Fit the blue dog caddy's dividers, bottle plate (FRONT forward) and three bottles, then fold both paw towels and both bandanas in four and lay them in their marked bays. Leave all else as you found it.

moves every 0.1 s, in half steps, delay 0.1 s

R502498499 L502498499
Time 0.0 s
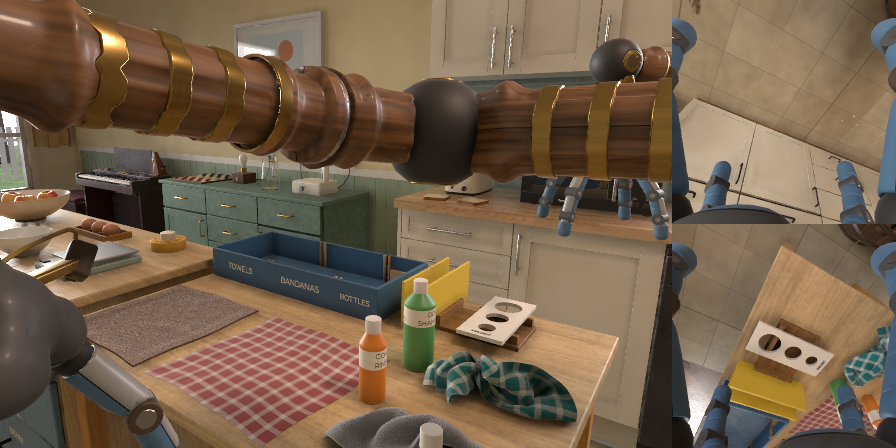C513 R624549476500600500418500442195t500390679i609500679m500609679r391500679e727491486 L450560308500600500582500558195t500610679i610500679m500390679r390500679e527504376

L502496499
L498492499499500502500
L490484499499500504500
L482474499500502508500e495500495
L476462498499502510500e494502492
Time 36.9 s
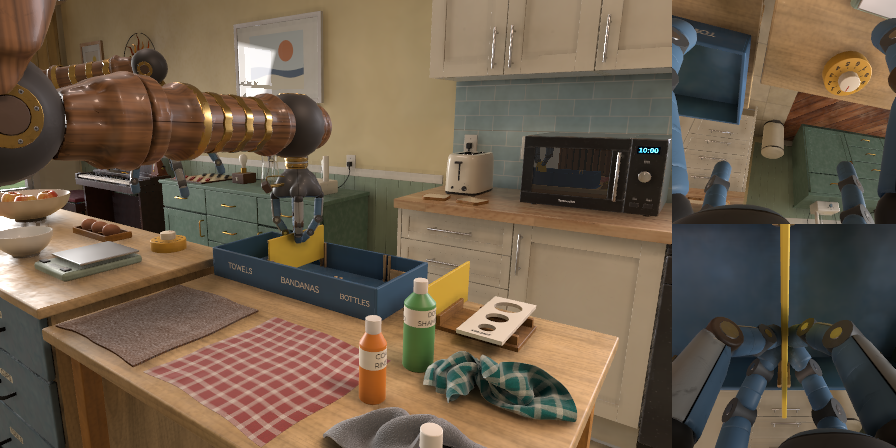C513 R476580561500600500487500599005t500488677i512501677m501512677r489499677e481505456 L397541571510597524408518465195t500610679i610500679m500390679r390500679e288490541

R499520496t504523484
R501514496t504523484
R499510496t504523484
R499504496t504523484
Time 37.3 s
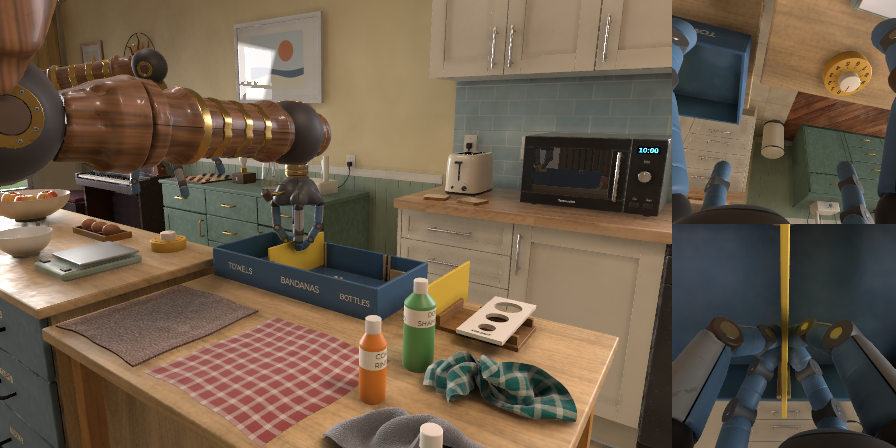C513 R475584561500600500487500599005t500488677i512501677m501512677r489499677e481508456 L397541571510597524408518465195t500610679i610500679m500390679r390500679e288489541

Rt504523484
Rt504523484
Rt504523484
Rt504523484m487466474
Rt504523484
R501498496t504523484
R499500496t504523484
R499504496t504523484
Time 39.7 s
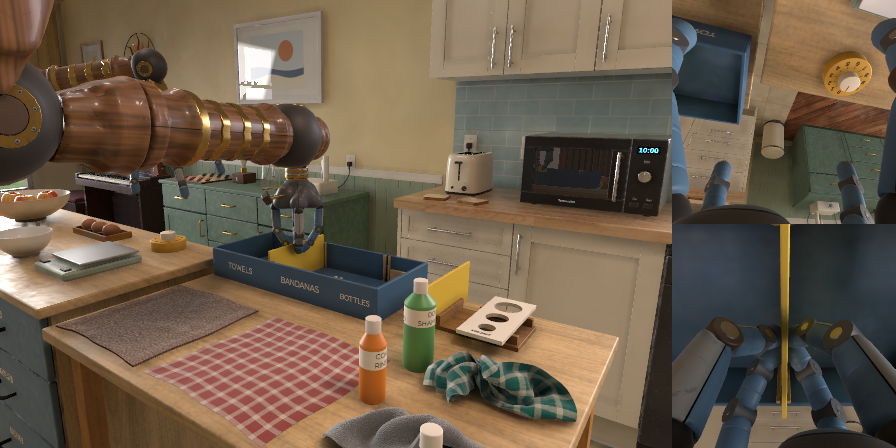C513 R475586561500600500487500599005t500488677i512501677m501512677r489499677e481509456 L397541570510597524408518465195t500610679i610500679m500390679r390500679e288490541

R501524496
R499526496
hold
hold
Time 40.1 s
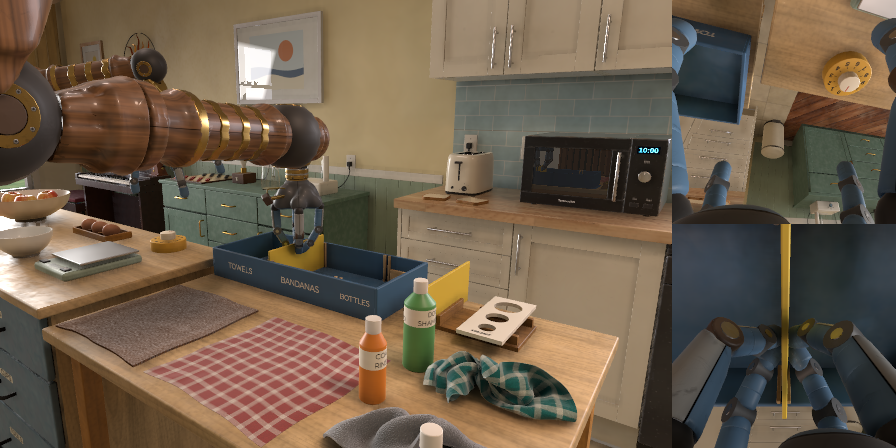C513 R476586561500600500487500599005t500488677i512502677m502512677r490498676e480509456 L397541570510597524408518465195t500610679i610500679m500390679r390500679e288490541

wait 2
R499522496
R499518496
R499514496
R499508496
R499502496
R499498496500500500500e490496508
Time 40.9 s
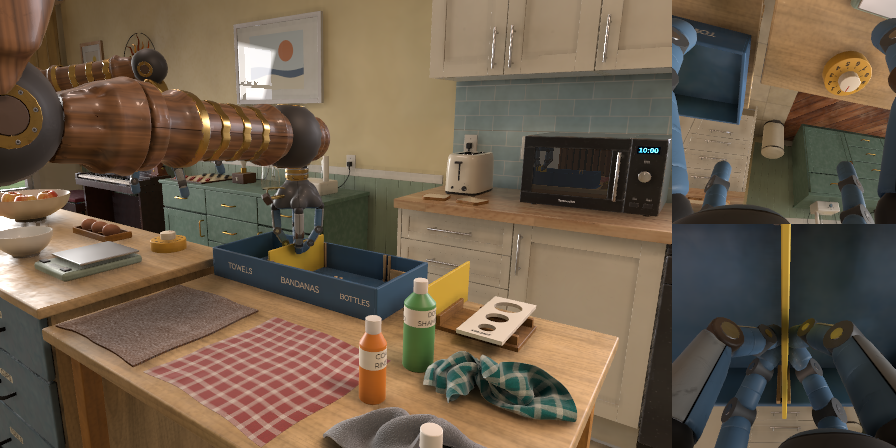C513 R476586561500600500487500599005t500488677i512502677m502512677r490497676e481509456 L397541571510597524408518465195t500610679i610500679m500390679r390500679e288490541

R499496496e490492508
R499494496
R499492496
hold
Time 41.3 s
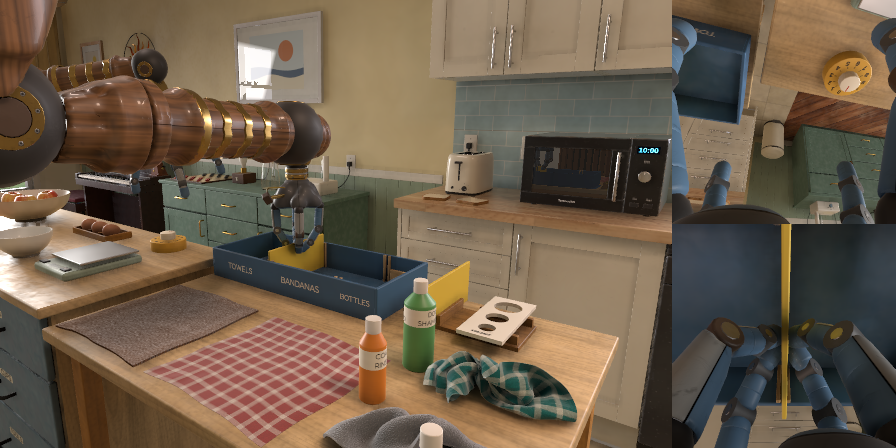C513 R476585561500600500486500599005t500488677i512502677m502512677r490497676e481507456 L397541571510597524408518465195t500610679i610500679m500390679r390500679e288490541

hold
hold
R499502496
R499508496
hold
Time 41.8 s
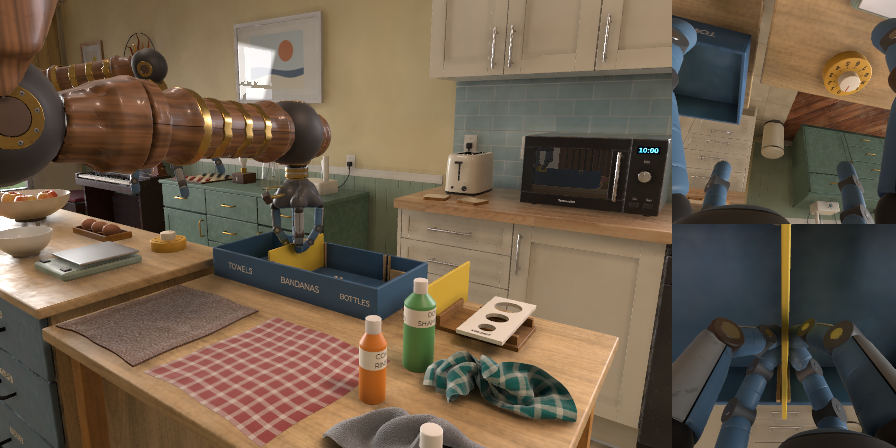C513 R476586561500600500486500599005t500488677i512502677m502512677r490498676e481508456 L397541571510597524408518465195t500610679i610500679m500390679r390500679e288490541

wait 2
Rt500512493i482499489m499482489r517501489
Rt500501500i499500500m500499500r501500500
Rt500499500i501500500m500501500r499500500
Rt500499499i501500499m500501499r499500499
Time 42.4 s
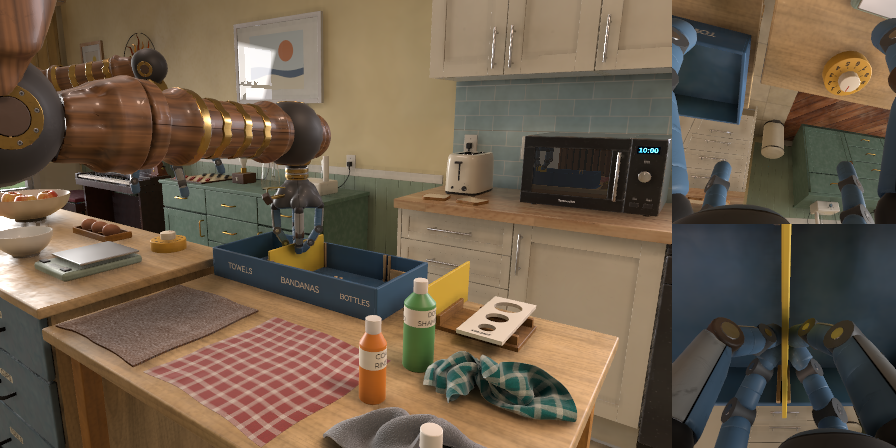C513 R476586561500600500487500599009t500486678i514503678m503514678r488497677e481508456 L397541570510597524408518465195t500610679i610500679m500390679r390500679e288490541

R499504496t500498499i501500499m500501499r499500499
Rt500498499i502500499m500501499r498500499
Rt500490501i508499501m499508501r489501501
Rt500487501i510498501m498510501r485503502
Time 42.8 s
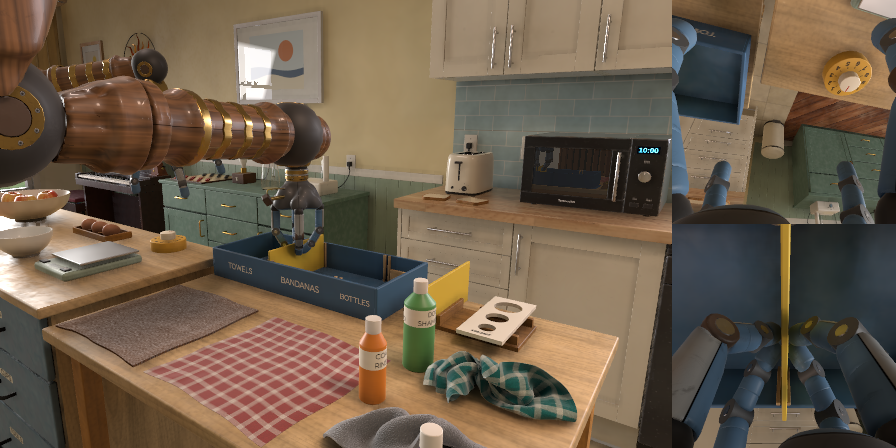C513 R475587561500600500487500599015t500482677i517503677m503517677r485497676e481508456 L397541571510597524408518465195t500610679i610500679m500390679r390500679e288490541

Rt500490501r488502502
Rt500497501m498506501r494502502
Ri503499501
hold
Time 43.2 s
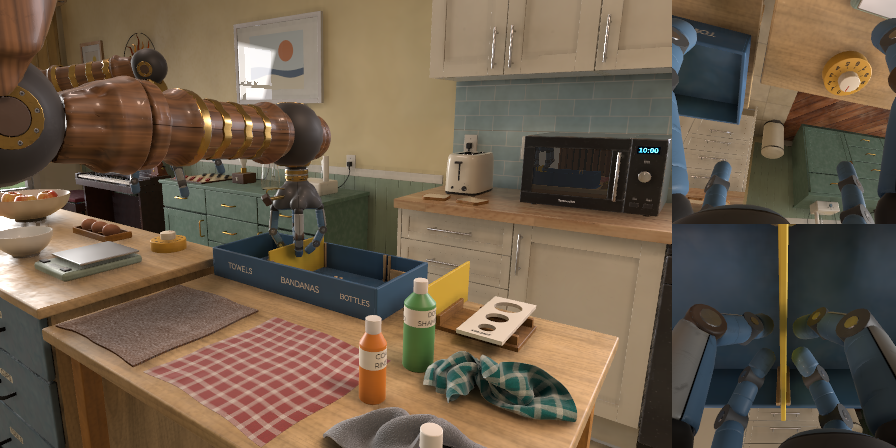C513 R475587561500600500487500599033t500473679i525501678m500526678r473500679e481508456 L397541571510597524408518465195t500610679i610500679m500390679r390500679e288490541

hold
hold
hold
R499492496
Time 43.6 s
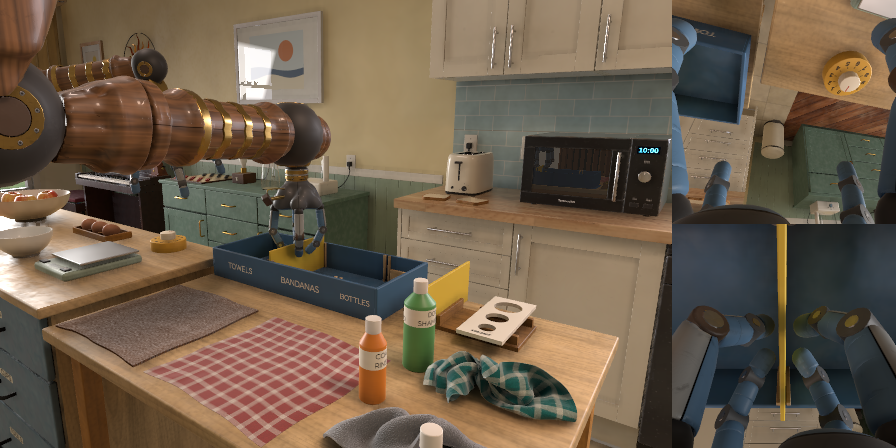C513 R475587561500600500487500599033t500473679i526500679m500526679r473500679e481508456 L397541571510597524408518465195t500610679i610500679m500390679r390500679e288490541

R499484496
R501472496
R501460496
R502450494
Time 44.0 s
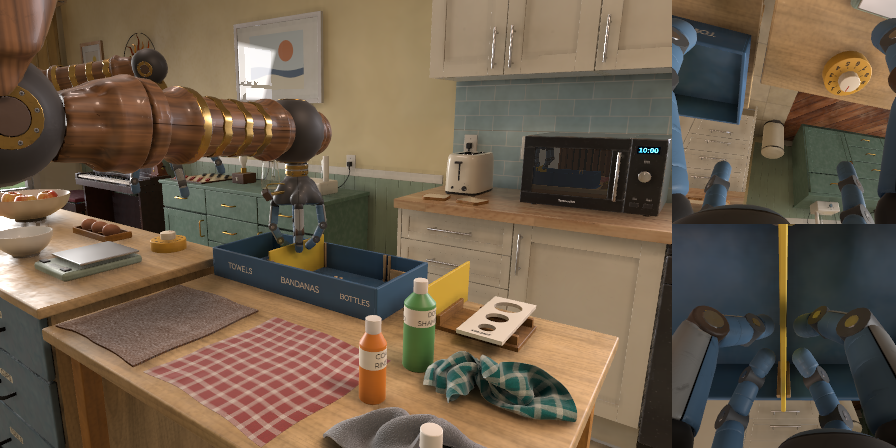C513 R476581561500600500487500599033t500473679i526500679m500526679r473500679e482505456 L397541571510597524408518465195t500610679i610500679m500390679r390500679e288490541

R504446491
R519450482
R535458468
R556476453e545488471
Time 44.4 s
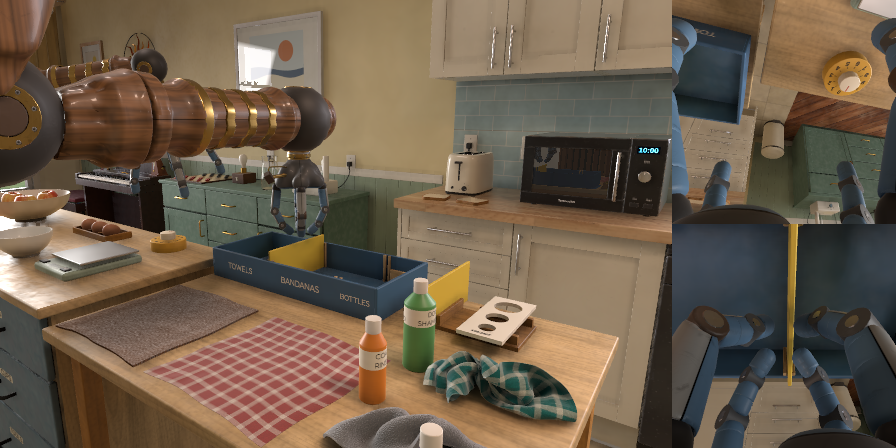C513 R478572559500600500487500599033t500473679i526500679m500526679r473500679e484502454 L397541571510597524408518465195t500610679i610500679m500390679r390500679e288490541

R568492446e552496460
R574498441e553502456
R572500440e551504456
R571498442e545502456
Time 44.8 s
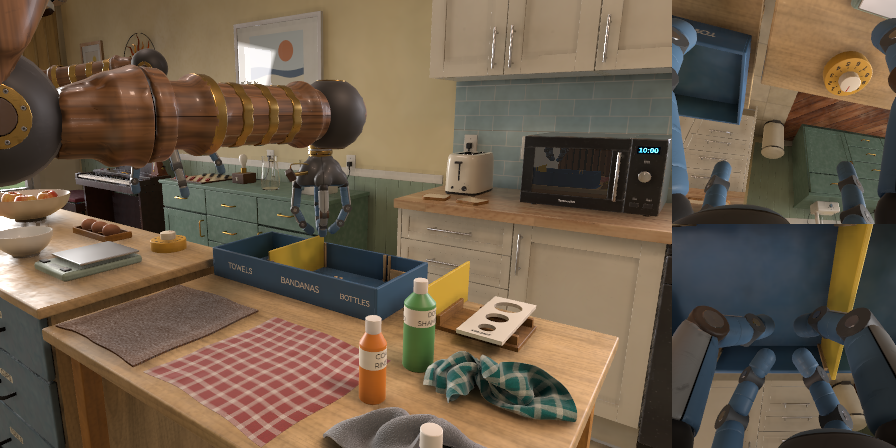C513 R495570546500600500487500599033t500473679i526500679m500526679r473500679e501499440 L398541570510597524408518465195t500610679i610500679m500390679r390500679e288490541

R571498442e542504457
R571496442e538502458
R571498442e534504457
R571500442e534504459
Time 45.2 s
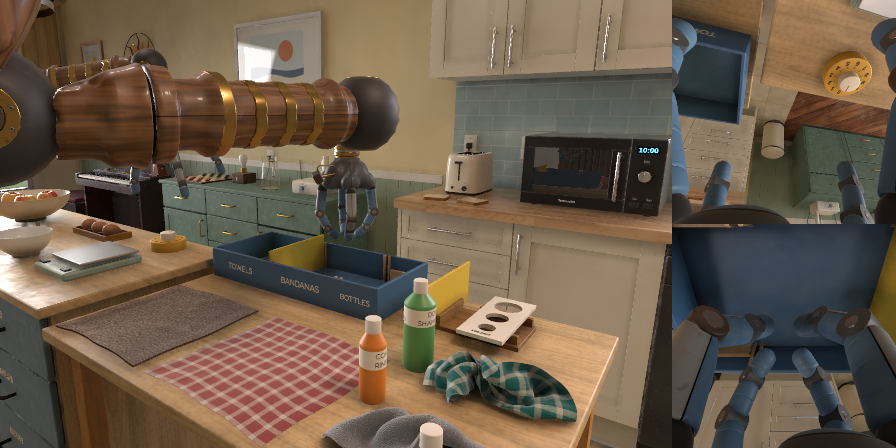C513 R511570534500600500487500599033t500473679i526500679m500526679r473500679e511499428 L397541571510597524408518465195t500610679i610500679m500390679r390500679e288490541

R571500442e530504458
R571498442e527504460
R571498442e525504461
R571498444e522504462
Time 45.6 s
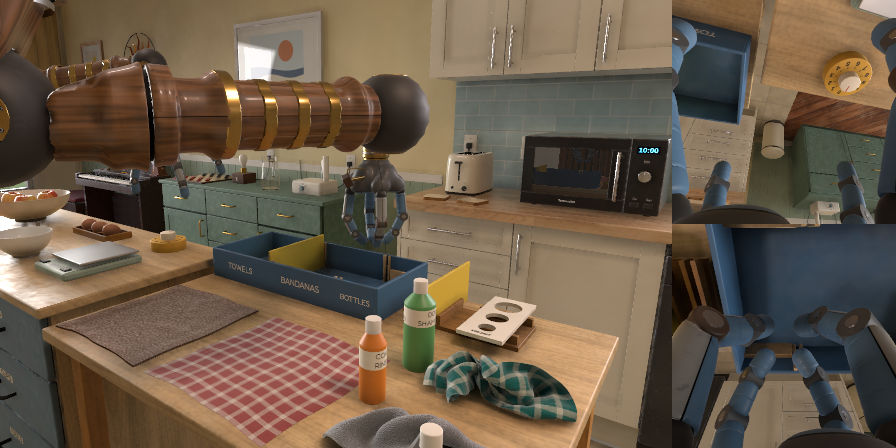C513 R526570522500600500487500599033t500473679i526500679m500526679r473500679e519500416 L397541571510597524408518465195t500610679i610500679m500390679r390500679e288490541

R571498444e520504464
R571498442e520502464
R572498440e518502463
R571498442e515504467
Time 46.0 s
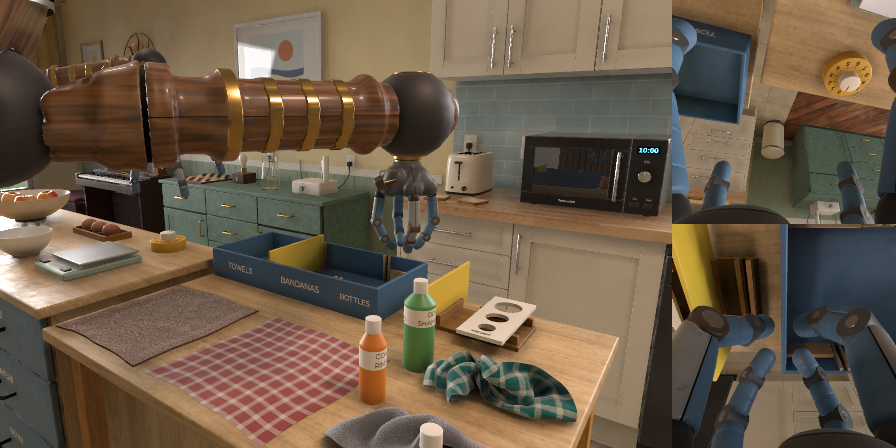C513 R542570510500600500487500599033t500473679i526500679m500526679r473500679e524499406 L397541571510597524408518465195t500610679i610500679m500390679r390500679e288490541

R571500442e512506470
R569502444e512504472
R564504447e509506473
R543514464e504510491
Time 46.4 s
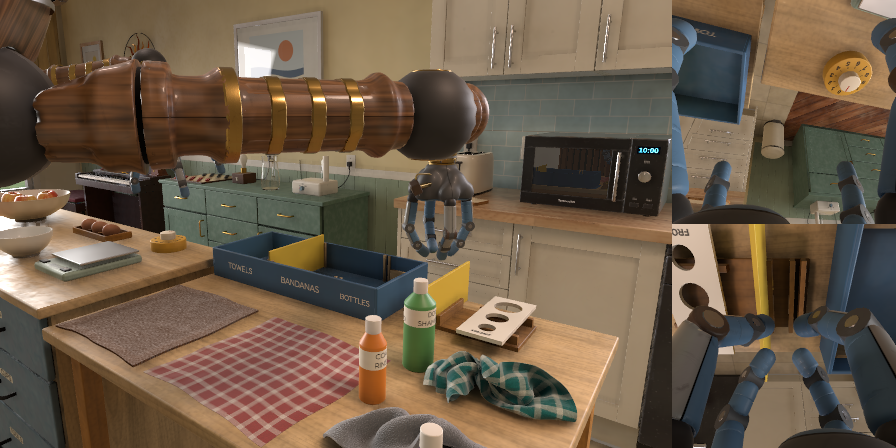C513 R557570498500600500487500599033t500473679i526500679m500526679r473500679e528500397 L398541570510597524408518465195t500610679i610500679m500390679r390500679e288490541

R519522482
R506518493
R501510498
R498504499
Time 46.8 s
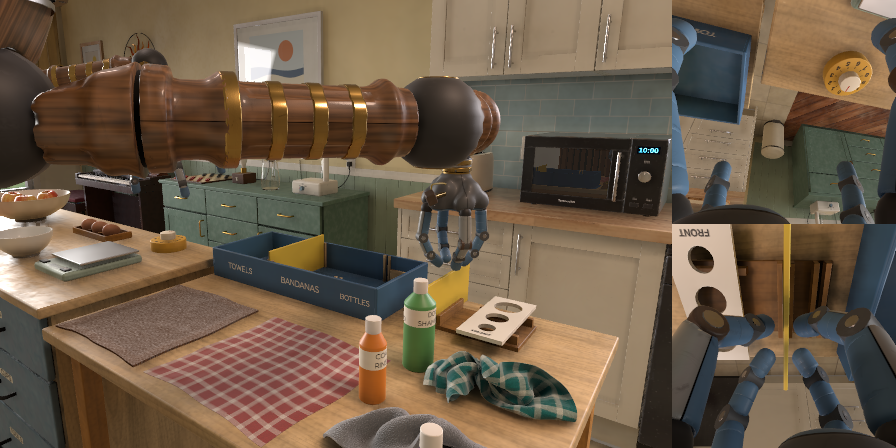C513 R560574496500600500487500599033t500473679i526500679m500526679r473500679e528502395 L398541570510597524408518465195t500610679i610500679m500390679r390500679e288490541

hold
hold
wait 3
R496498499
hold
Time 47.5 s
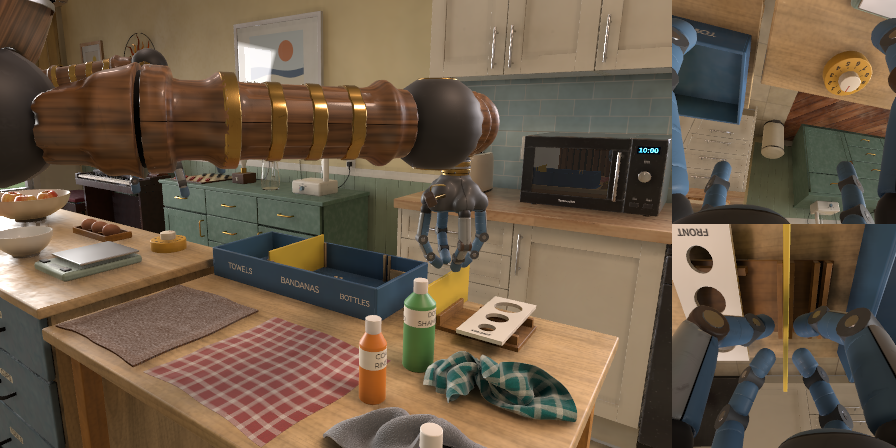C513 R560575496500600500487500599033t500473679i526500679m500526679r473500679e528502396 L398541570510597524408518465195t500610679i610500679m500390679r390500679e288490541

hold
hold
R501504498t500501500i499500500m500499500r501500500
R501510498
R499520498
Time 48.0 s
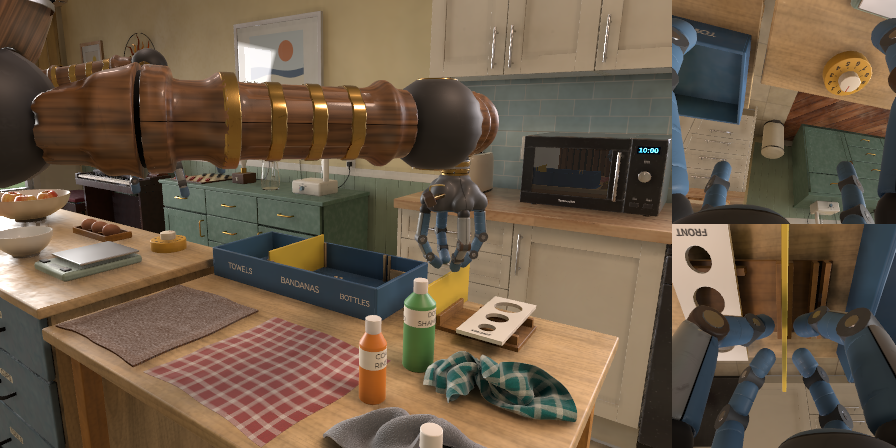C513 R560576496500600500487500599033t500474679i526500679m500526679r473500679e528503396 L398541570510597524408518465195t500610679i610500679m500390679r390500679e288490541

R499528498
R499532498
R499530498
R499522498
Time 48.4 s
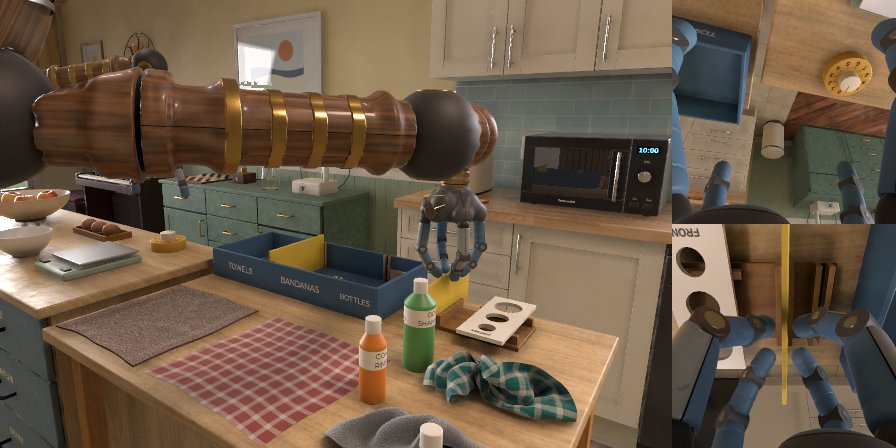C513 R560581496500600500487500599032t500474679i526500679m500526679r474500679e528506396 L398541570510597524408518465195t500610679i610500679m500390679r390500679e288490541

R499512498
R499504496
hold
R499498498
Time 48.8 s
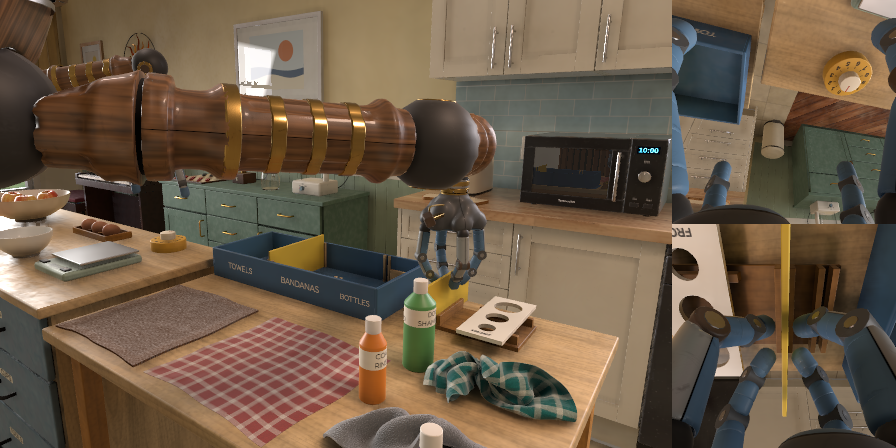C513 R560585496500600500487500599032t500474679i526500679m500526679r474500679e528508396 L398541570510597524408518465195t500610679i610500679m500390679r390500679e288490541

hold
Rt500503500i497500500m500498500r503500500
Rt500505500i495500500m500495500r505500500
Rt500505500r505500500
Rt500505500i495500500m500495500r506500500
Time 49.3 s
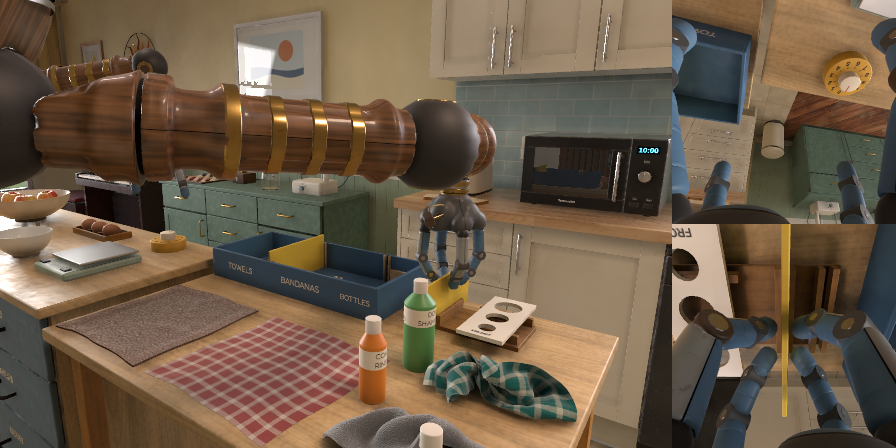C513 R560585496500600500487500599024t500479679i522500679m500522679r478500679e528508396 L398541570510597524408518465195t500610679i610500679m500390679r390500679e288490541

Rt500505500i495500500m500495500r506500500
Rt500505500i495500500m500495500r506500500
Rt500505500i494500500m500495500r506500500
Rt500505500i494500500m500494500r506500500
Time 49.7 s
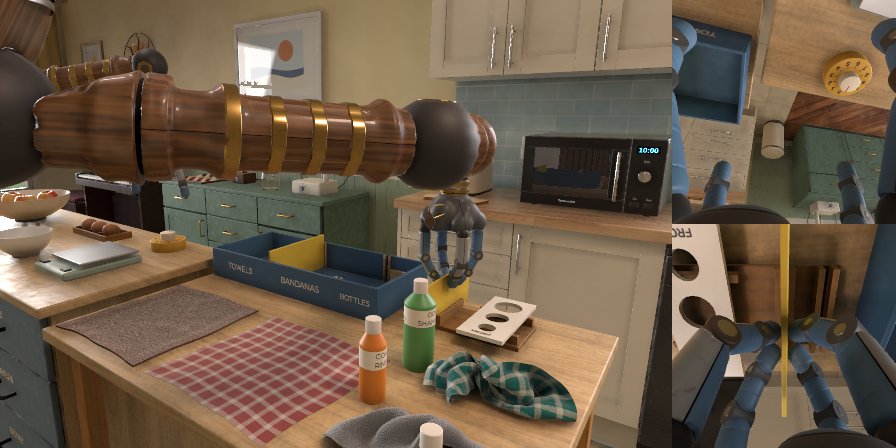C513 R560585496500600500487500599014t500484679i517500679m500517679r483500680e528508396 L398541570510597524408518465195t500610679i610500679m500390679r390500679e288490541

Rt500501499i498500499m500498499r503500499
Rt500510493i484499490m500484490r516500490
Rt500519486i471499479m499471479r529501479
Rt500525482i464498472m498465472r535502472
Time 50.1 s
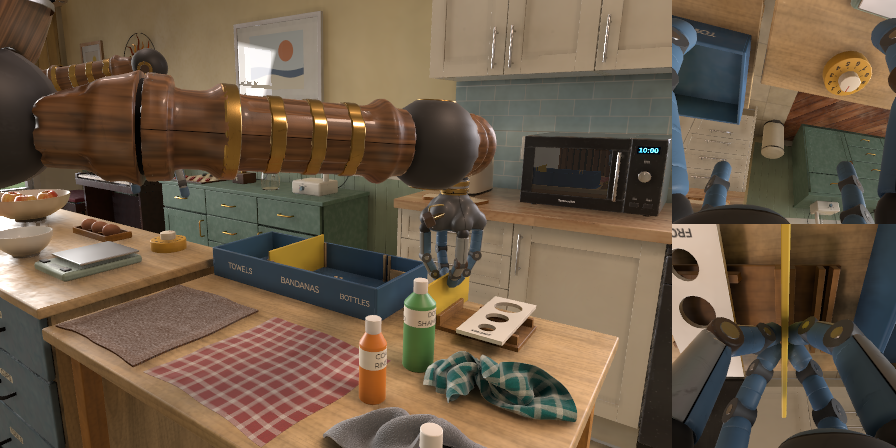C513 R560585496500600500487500599006t500487677i513502678m502513677r488498677e528508396 L398541570510597524408518465195t500610679i610500679m500390679r390500679e288490541

Rt500523484i466497474m497467475r532503475
Ri467496475
Rt500522485i467495475r531504476
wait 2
R499494498
R499486498
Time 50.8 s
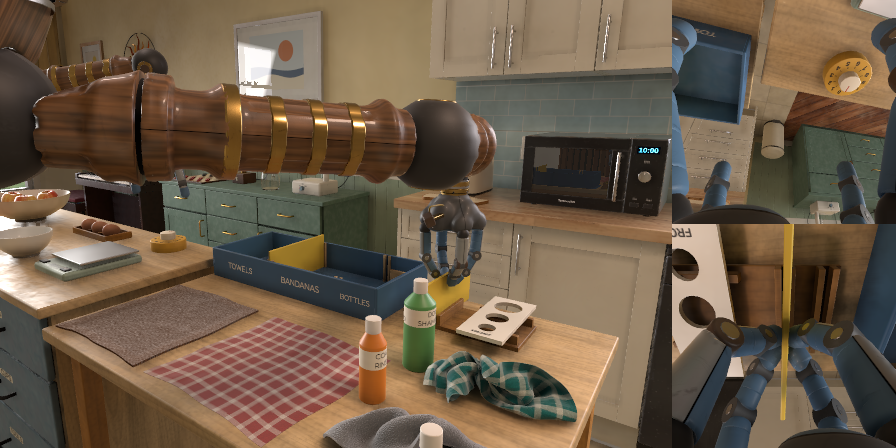C513 R560585496500600500487500599005t500488677i513502677m502513677r489498677e528508396 L398541570510597524408518465195t500610679i610500679m500390679r390500679e288490541

R499476498i467494475m496468476r531505476e497484510
R499468498
R501460498
R501456498i467493475m495468476r531506476
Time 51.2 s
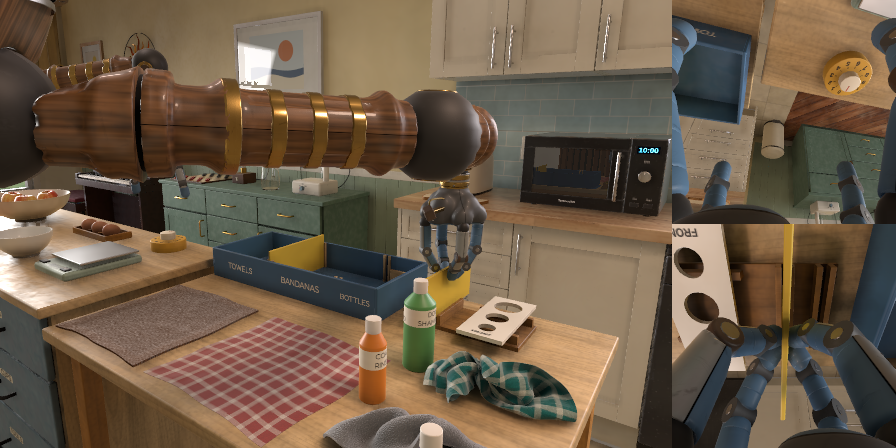C513 R560580496500600500487500599005t500488677i513502677m502513677r489498677e528505396 L398541570510597524408518465195t500610679i610500679m500390679r390500679e288490541

R499454498
R499454498
R499454498t501522485i467492474r531507476
R496456499
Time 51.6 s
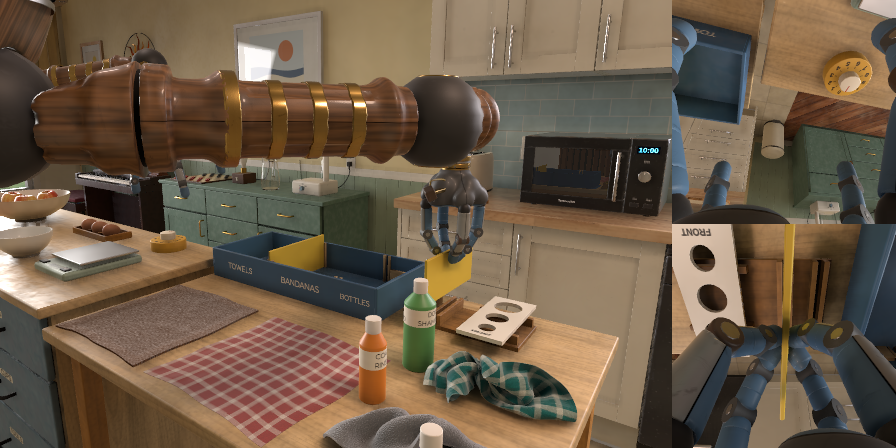C513 R560570496500600500487500599005t500488677i512502677m502513677r489498677e528500396 L398541570510597524408518465195t500610679i610500679m500390679r390500679e288490541

R488458507
R475462516t501522485i467491474r531508476e491474527
R457478528
R444494539
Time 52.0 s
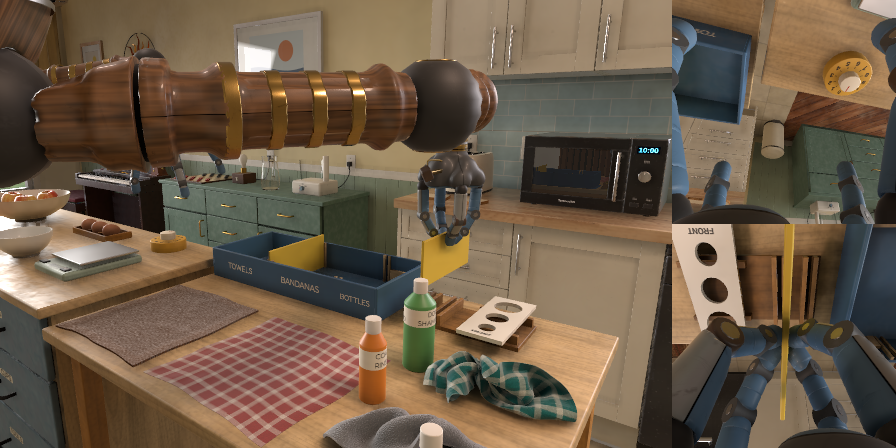C513 R557561499500600500487500599005t500488677i513502677m502513677r489498677e527495398 L398541570510597524408518465195t500610679i610500679m500390679r390500679e288490541

R438502546t501522485i467490474m494468476
R438502546e480500551
R437502543
R437500541t501522485i467489474r531509476
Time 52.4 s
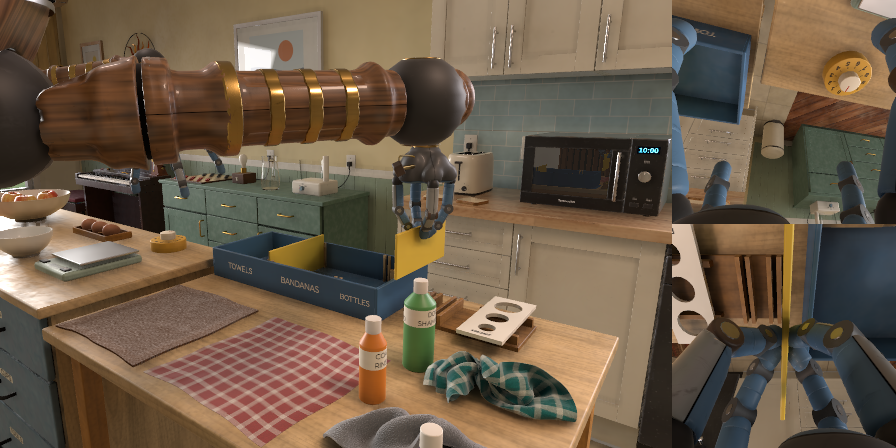C513 R543562509500600500487500599005t500488677i513502677m502513677r489498677e524495407 L398541571510597524408518465195t500610679i610500679m500390679r390500679e288490541

R439502542
R439502544
R439502544e472500551
R441502542t501522485i467488474m493468476r531510476
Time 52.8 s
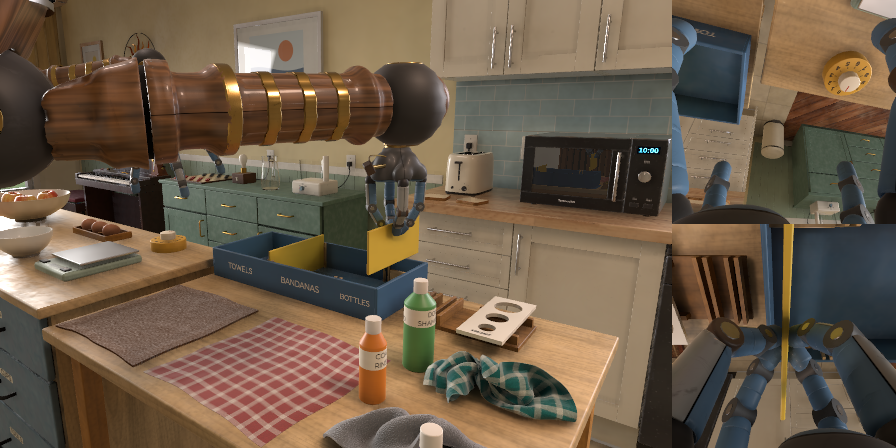C513 R530563519500600500487500599005t500488677i513502677m502513677r489498677e519496416 L397541571510597524408518465195t500610679i610500679m500390679r390500679e288490541

R447500538
R453500531t501522485i467487474
R468500520t501522485r531511476
R480500511t501522485m492468476
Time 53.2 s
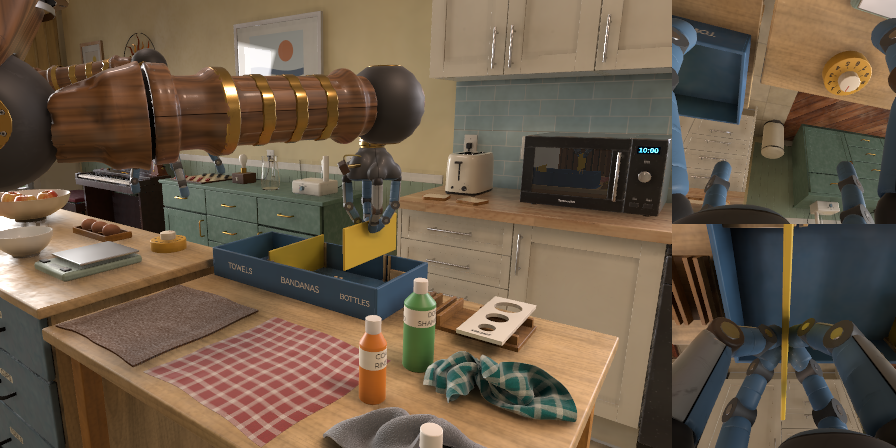C513 R519564528500600500487500599005t500488677i513502677m502513677r489498677e515497423 L397541571510597524408518465195t500610679i610500679m500390679r390500679e288490541

Rt501522485i467486473
R499498498t501522485r530512476
Rt502522485
Rt502522485
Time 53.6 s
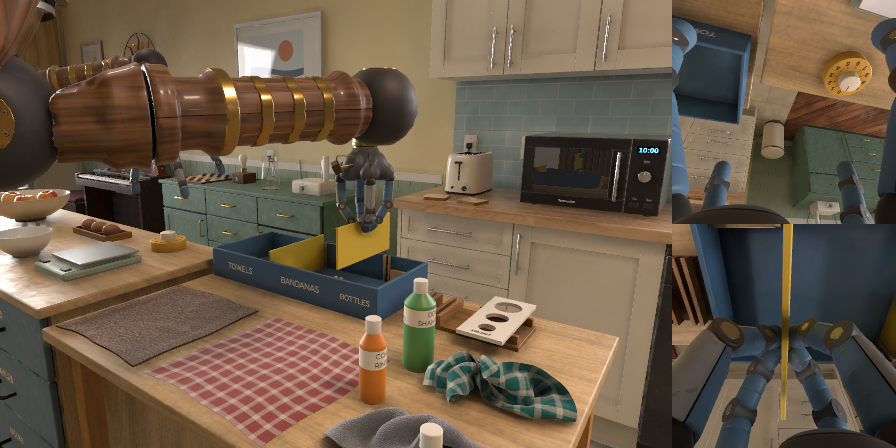C513 R517564529500600500487500599005t500488677i513502677m502513677r489498677e514497424 L397541571510597524408518465195t500610679i610500679m500390679r390500679e288490541

Rt502522485i467485473
R499498498t502522485
Rt502522485m491468476r530513476
R501500496t502522485
R501502496t502522485i467484473
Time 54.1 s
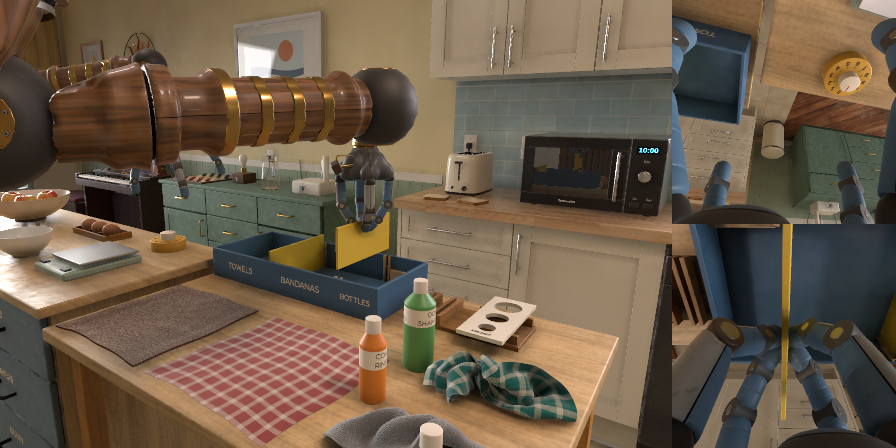C513 R517564529500600500487500599005t500488677i513502677m502513677r489498677e514497424 L397541571510597524408518465195t500610679i610500679m500390679r390500679e288490541

R499506496500498500500t502522485
R499510496t502522485r530514476
R499514496t502522484
R499514496t502522484
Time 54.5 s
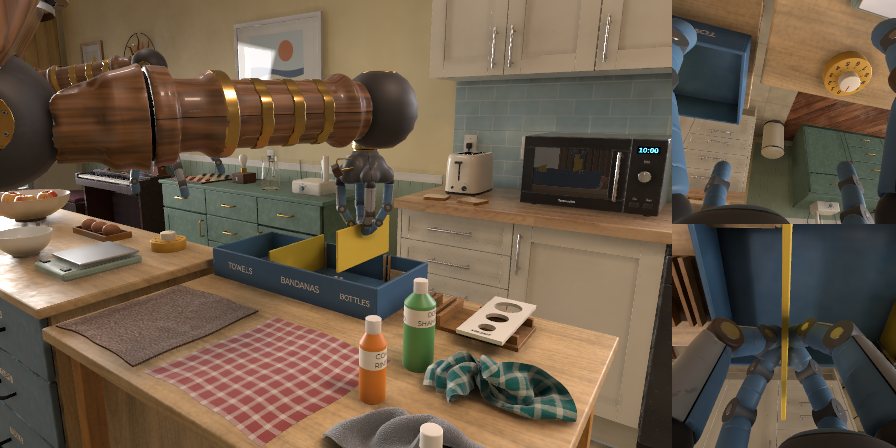C513 R517566529500600500486500599005t500488677i513502677m502512677r489499677e514498424 L397541571510597524408518465195t500610679i610500679m500390679r390500679e288490541

R499514496t502522484i467483472m490468476
R501512496t502522485
R501508496t502522485r530515476
Rt502522485
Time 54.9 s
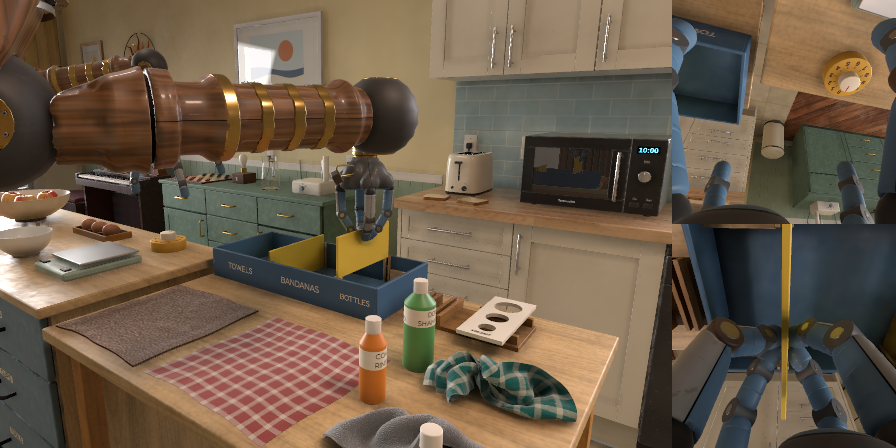C513 R517569529500600500486500599005t500488677i512502677m502513677r489499677e514500424 L397541571510597524408518465195t500610679i610500679m500390679r390500679e288490541

R499500496t502522485i467482473
Rt502522485
Rt502522484
Rt502523484r530516476
Rt502523485i467481472m489469476
Rt502522485
R501498496t502522484
Rt502523484
Rt502523484
Rt502523484r530517476
Rt503523484
Rt503523484m488468476
R501500496t503523484
R501502496t503523484
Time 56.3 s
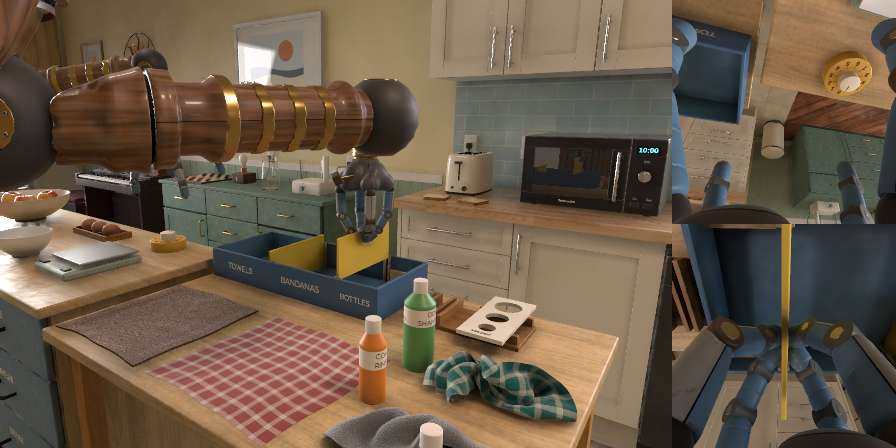C513 R517570529500600500486500599005t500488677i513502677m501513677r489499677e515501424 L397541571510597524408518465195t500610679i610500679m500390679r390500679e288490541

R499508496t503523484
R499514496t503523484r530518476
R501518496t503523484
R501522498t503523485
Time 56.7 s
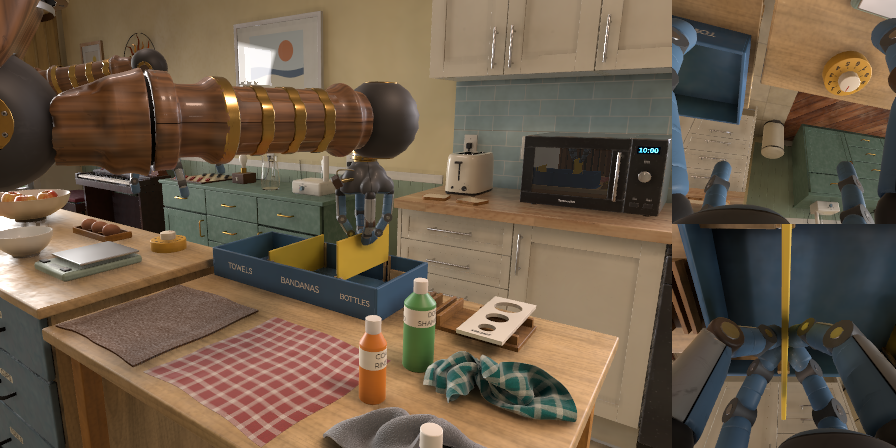C513 R517572529500600500486500599005t500488677i513502677m501513677r489499677e515503423 L397541571510597524408518465195t500610679i610500679m500390679r390500679e288490541

R499524498t503523485m487468476
R499524496t503523485e494512507
R501524496t503523484e496510509
R501524496t503523484
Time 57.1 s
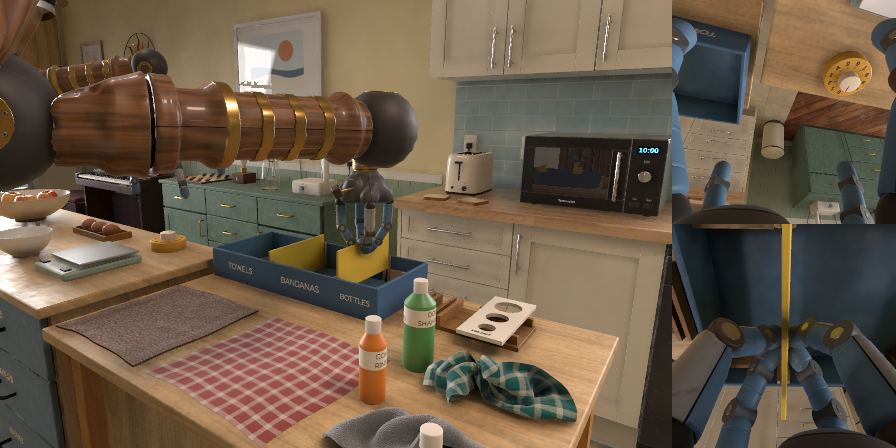C513 R517578529500600500486500599005t500488677i513502677m501513677r489499677e515505424 L397541571510597524408518465195t500610679i610500679m500390679r390500679e288490541

R499526498t503523484
R501522498t503523484
R499524496t503523484
R501520496t503523484
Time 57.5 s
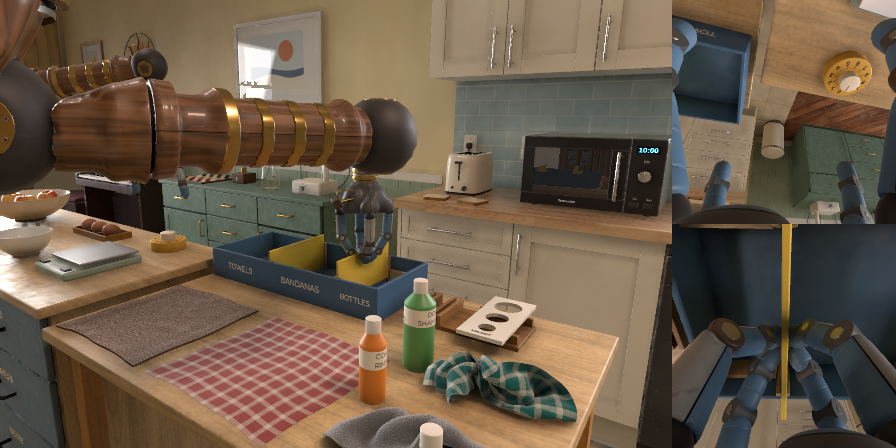C513 R517583529500600500486500599005t500488677i513502677m501513677r489499677e514508424 L397541571510597524408518465195t500610679i610500679m500390679r390500679e288490541

R501514496t503523484
R499508498t503523484
R499510498t503523484
Rt503523484m486468476r530518476
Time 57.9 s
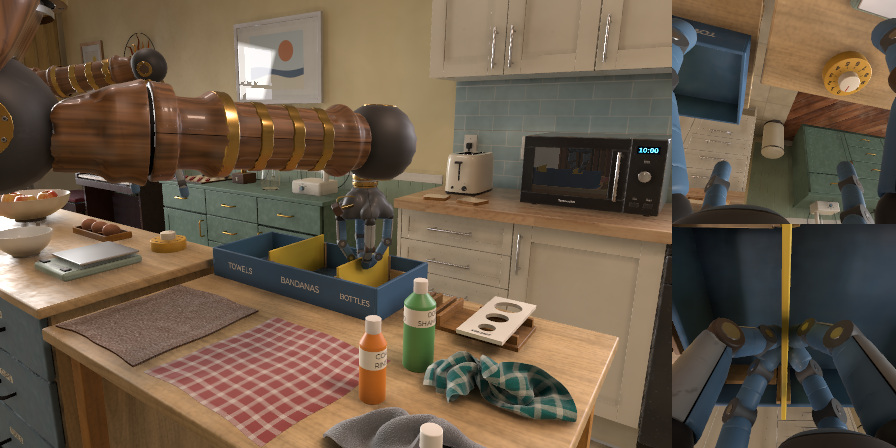C513 R517586529500600500486500599005t500488677i512502677m501513677r489499677e514509424 L397541570510597524408518465195t500610679i610500679m500390679r390500679e288490541

R501510496t503523484
Rt503523484
Rt503523484
R499506496t502512493i481490488m495482489r517509489
R499500496t500501500i499500500m500499500r501500500
R501498496t500499500i501500500m500501500r499500500
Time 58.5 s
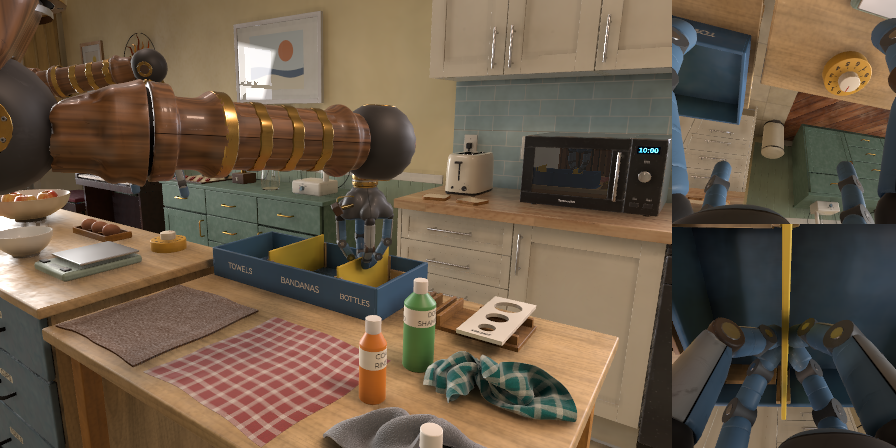C513 R517586529500600500486500599006t500487677i513502678m502513677r488499677e514509424 L397541571510597524408518465195t500610679i610500679m500390679r390500679e288491541

R499498496t500499500i501499500m499501500r498500500
Rt500498499i501499499m499501499r498501499
Rt500498499i502499499m499502499r498501499
Rt500490500i509498500m498510500r489501500
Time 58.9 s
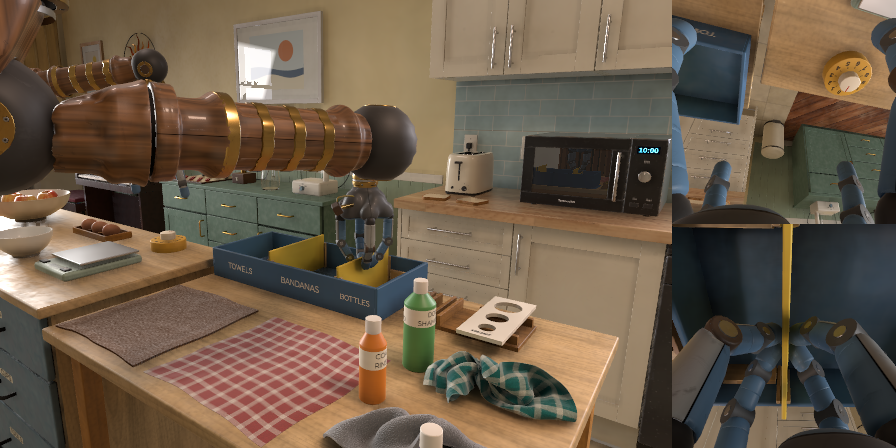C513 R517586529500600500486500599012t500485677i516503678m502516677r486498677e514509424 L397541571510597524408518465195t500610679i610500679m500390679r390500679e288490541

Rt500487501i513497500m498513501r485502501
Rt500490501i510498501m498510501r488501501
Rt500496501i505499501m499504501r495501501
Rr499500501
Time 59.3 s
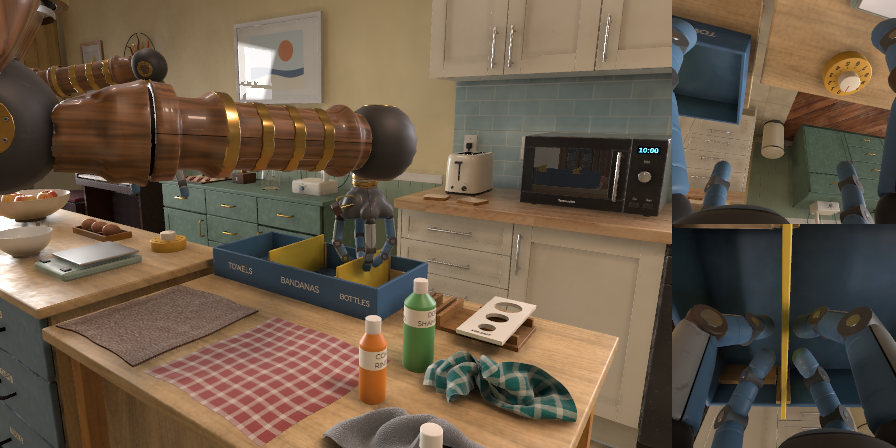C513 R517586529500600500486500599035t500473678i527500678m500527678r473500678e514509424 L397541571510597524408518465195t500610679i610500679m500390679r390500679e288490541

hold
Rm500500501
hold
R501496498
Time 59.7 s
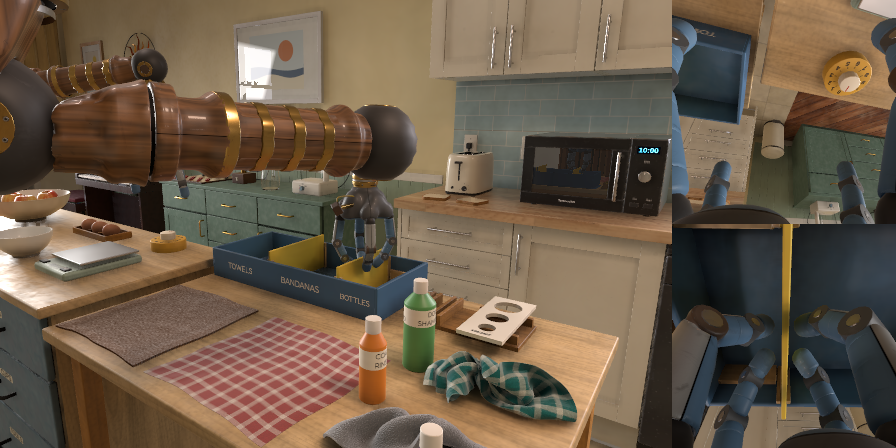C513 R517586529500600500486500599035t500473679i527500678m500527679r473500678e514509424 L397541571510597524408518465195t500610679i610500679m500390679r390500679e288490541

R501490498
R501480496
R499472496e496484507
R499464496e496480507
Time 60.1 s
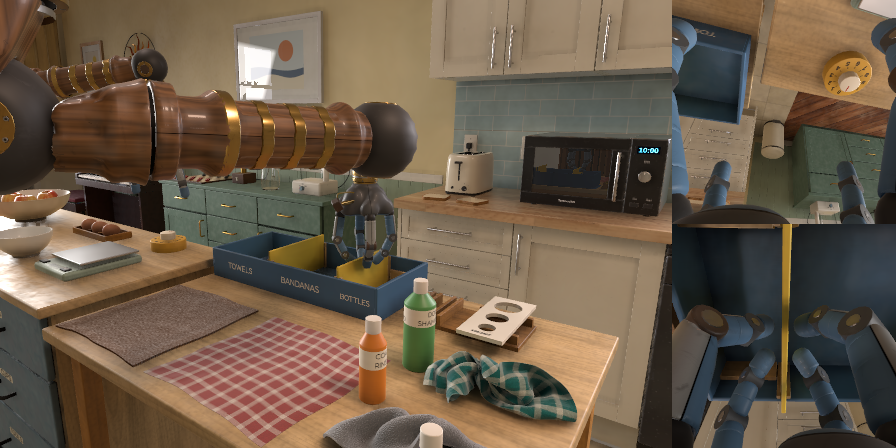C513 R517582528500600500486500599035t500473679i527500678m500527679r473500678e515507423 L397541571510597524408518465195t500610679i610500679m500390679r390500679e288490541

R501456498e494478507
R501458498e495482511
R501462498e494486509
R499474496e494492509 Le508504502
